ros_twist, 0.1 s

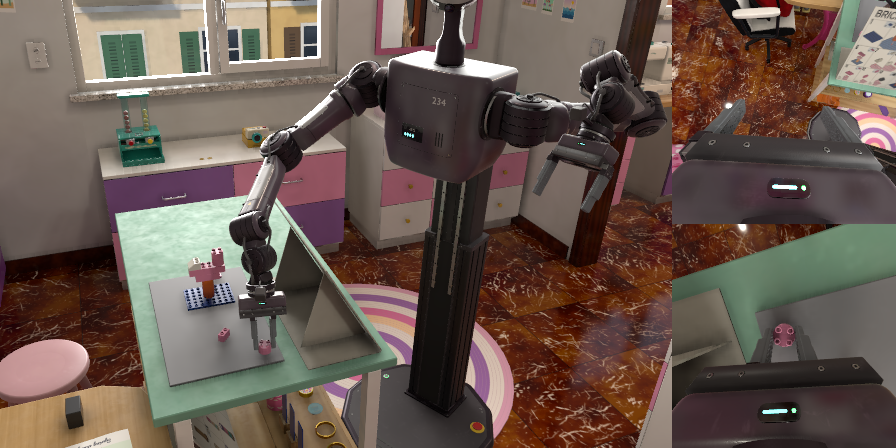R 595 -101 32, 20 25 -95, 78 -62 0, 30. L 258 417 467, 56 -11 -82, -33 -94 -10, 110. Base. Camera 1404 782 961, -69 -57 -45, -64 76 2

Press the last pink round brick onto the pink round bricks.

right_twist: {linear: {x: -0.030, y: -0.075, z: 0.131}, angular: {x: 0.03, y: 0.01, z: -0.43}}
right_gripper: {position: 0.019}
left_twist: {linear: {x: 0.000, y: 0.000, z: 0.000}, angular: {x: 0.00, y: 0.00, z: 0.00}}
left_gripper: {position: 0.110}
cmd_vel: {linear: {x: 0.000, y: 0.000}, angular: {z: 0.00}}
